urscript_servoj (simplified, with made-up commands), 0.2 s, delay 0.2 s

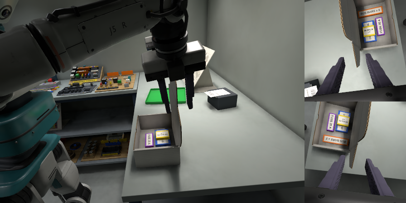R joints 99 29 -84 64 105 -86 -55, 606 -135 252, 11 34 -93, 99 0 12, 49. L joints 97 34 -79 63 102 -90 -59, 606 182 252, 11 -34 -93, -99 0 -12, 50. Torso joints 403. Base. Camera 545 -562 467, -2 91 -42, 100 -2 -10
right: servoj([1.7350, 0.5088, -1.4710, 1.1092, 1.8371, -1.4968, -0.9638])
right: rq_move(158)
left: servoj([1.6877, 0.5887, -1.3761, 1.1059, 1.7833, -1.5672, -1.0348])
left: rq_move(155)
set_torso([0.403])
set_base([0.000, 0.000, 0.0000])

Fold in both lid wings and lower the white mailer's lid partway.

right: servoj([1.6901, 0.4546, -1.4737, 0.9996, 1.8558, -1.5371, -0.9973])
right: rq_move(178)
left: servoj([1.6513, 0.5252, -1.3818, 0.9749, 1.7966, -1.6080, -1.1040])
left: rq_move(179)
